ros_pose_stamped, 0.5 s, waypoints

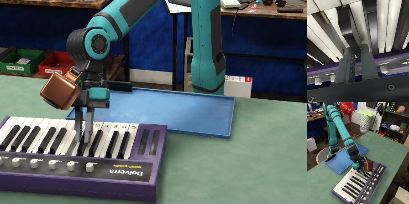R 767 -138 63, 50 12 -86, -23 97 1, 11. Camera 1556 345 660, -82 -31 -48, -35 94 -1
pose: {position: {x: 0.7672, y: -0.1376, z: 0.0632}, orientation: {x: -0.111, y: 0.957, z: 0.033, w: 0.266}}
gripper: {position: 0.0111}

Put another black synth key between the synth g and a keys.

pose: {position: {x: 0.7606, y: -0.1383, z: 0.1034}, orientation: {x: -0.108, y: 0.943, z: 0.041, w: 0.311}}
gripper: {position: 0.0001}
